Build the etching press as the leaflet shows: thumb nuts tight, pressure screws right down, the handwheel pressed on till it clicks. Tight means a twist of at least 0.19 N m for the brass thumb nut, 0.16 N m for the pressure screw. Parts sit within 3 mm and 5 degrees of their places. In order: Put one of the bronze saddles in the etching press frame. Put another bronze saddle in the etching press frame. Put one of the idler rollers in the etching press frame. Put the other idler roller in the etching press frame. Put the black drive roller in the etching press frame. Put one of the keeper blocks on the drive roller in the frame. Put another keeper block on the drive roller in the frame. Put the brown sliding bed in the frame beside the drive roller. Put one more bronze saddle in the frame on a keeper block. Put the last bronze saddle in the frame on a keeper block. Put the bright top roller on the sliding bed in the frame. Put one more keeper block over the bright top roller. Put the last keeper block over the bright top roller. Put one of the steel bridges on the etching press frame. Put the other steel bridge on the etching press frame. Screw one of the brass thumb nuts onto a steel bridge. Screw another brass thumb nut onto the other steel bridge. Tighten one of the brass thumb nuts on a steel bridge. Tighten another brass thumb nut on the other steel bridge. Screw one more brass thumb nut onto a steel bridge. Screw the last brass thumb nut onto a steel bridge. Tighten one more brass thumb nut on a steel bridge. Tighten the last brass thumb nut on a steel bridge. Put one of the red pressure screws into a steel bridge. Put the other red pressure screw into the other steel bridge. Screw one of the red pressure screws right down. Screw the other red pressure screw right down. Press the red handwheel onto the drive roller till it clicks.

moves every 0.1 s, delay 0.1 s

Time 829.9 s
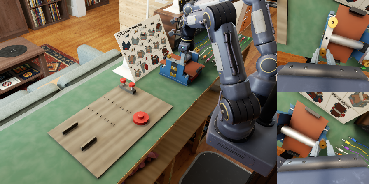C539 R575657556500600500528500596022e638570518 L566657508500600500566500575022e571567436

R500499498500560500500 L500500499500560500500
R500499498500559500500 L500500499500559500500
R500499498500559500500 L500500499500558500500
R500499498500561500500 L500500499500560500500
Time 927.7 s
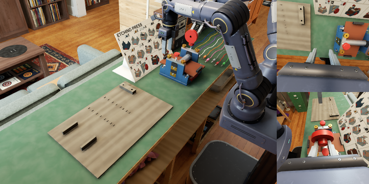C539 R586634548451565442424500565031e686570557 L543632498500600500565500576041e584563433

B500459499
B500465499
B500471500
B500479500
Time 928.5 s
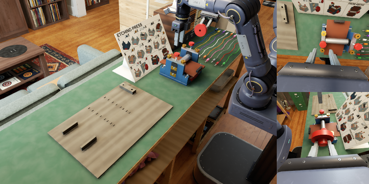C539 R601634565450565442424500565031e699570571 L557632515500600500565500576041e596563447

hold
hold
R501502499
R500514499
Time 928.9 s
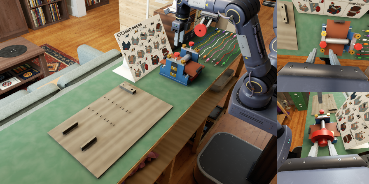C539 R600634565451565442424500565031e699570571 L557632515500600500565500576041e596563447

R498529498
R497543498
R496551498499499501500
R496555498
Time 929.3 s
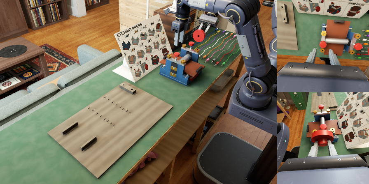C539 R599648564451565442424500565031e694577578 L557632515500600500565500576041e596563447

R496555497
R496553496
R495546495500500501500
R494537493
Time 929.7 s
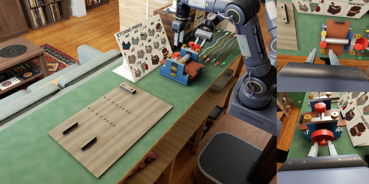C539 R597672563451564441423500564031e687589587 L557632515500600500565500576041e596563447

R494527492
R496513494
R499504497
hold
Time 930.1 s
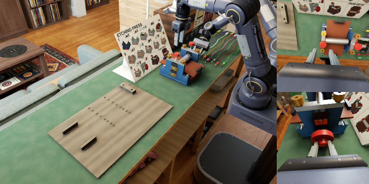C539 R594682561450563441423500564031e684594589 L557632515500600500565500576041e596563447

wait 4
R501498500
hold
R500498500
hold
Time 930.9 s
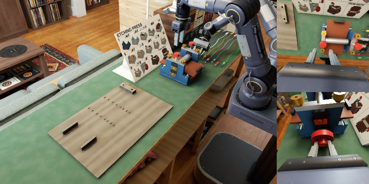C539 R595682561450563441423500564031e684594589 L557632515500600500565500576041e596563447

hold
R500500498
R500501496
hold
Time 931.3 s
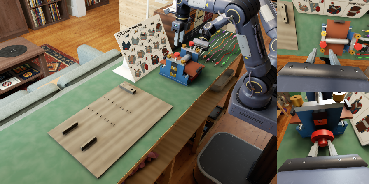C539 R594682560450563441423500564031e684594589 L557632515500600500565500576041e596563447

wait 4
R500499499
R500499498
R498499497
R497499495
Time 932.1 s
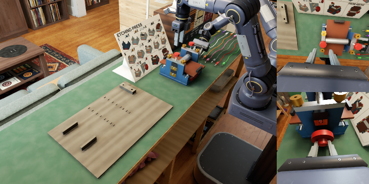C539 R594682560450563441423500564031e683594589 L557632515500600500565500576041e596563447

R497499495
R498499496
R499499496
hold
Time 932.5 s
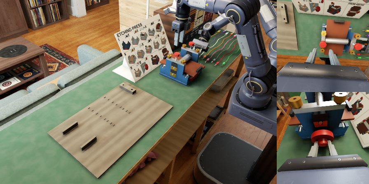C539 R592682559450563441424500564031e682594589 L557632515500600500565500576041e596563447

hold
hold
R498500496
R496500493
R495500491
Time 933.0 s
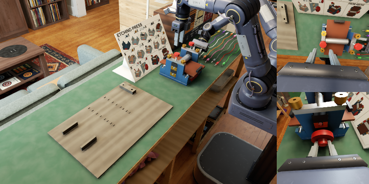C539 R592682558450563441424500564031e681595589 L557632515500600500565500576041e596563447

R496500492
R498500495
R499500496
hold
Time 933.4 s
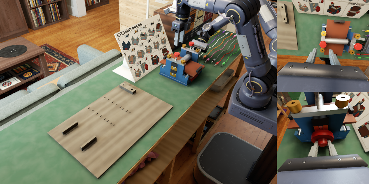C539 R590682556450564441424500565031e680594588 L557632515500600500565500576041e596563447

hold
R501500498
R502500500
R504500502
R504500503
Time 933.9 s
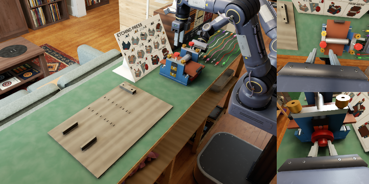C539 R591682556450564441424500564031e681594588 L557632515500600500565500576041e596563447

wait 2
R502500500
R501500499
hold
R501500499500500500515
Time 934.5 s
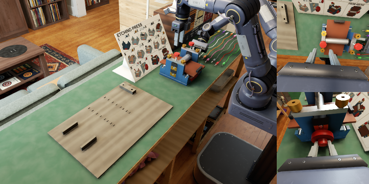C539 R591682556450564441424500564031e681594589 L557632515500600500565500576041e596563447

R501500499500500500513
hold
hold
hold
hold
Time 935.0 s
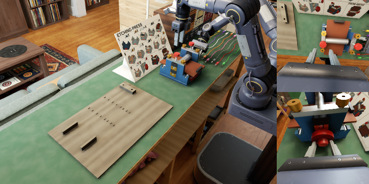C539 R591682556450564441423500564044e681595589 L557632515500600500565500576041e596563447

R502499501
R507495507
R513490514
R515482518
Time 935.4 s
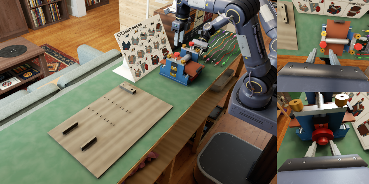C539 R594680559450564441424500565044e684593589 L557632515500600500565500576041e596563447

R516474518e515482492
R515465517
R514461515
R512465513
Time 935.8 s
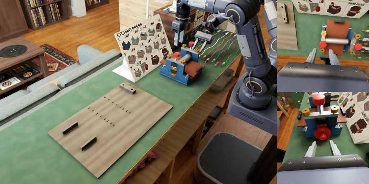C539 R600666567450564441424500565044e691584584 L557632515500600500565500576041e596563447

R509474509
R505486504
R502494501
hold
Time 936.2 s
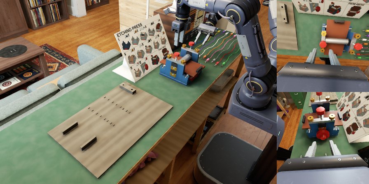C539 R602659570450564441424500564044e695581582 L557632515500600500565500576041e596563447

hold
hold
hold
hold
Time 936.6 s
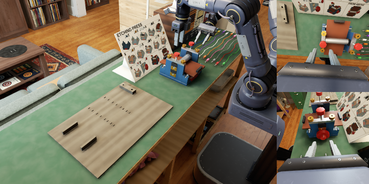C539 R602659570450564441424500564044e695581582 L557632515500600500565500576041e596563447

hold
hold
hold
hold
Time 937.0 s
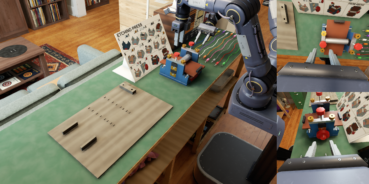C539 R602659570450564441424500564044e694581582 L557632515500600500565500576041e596563447

done
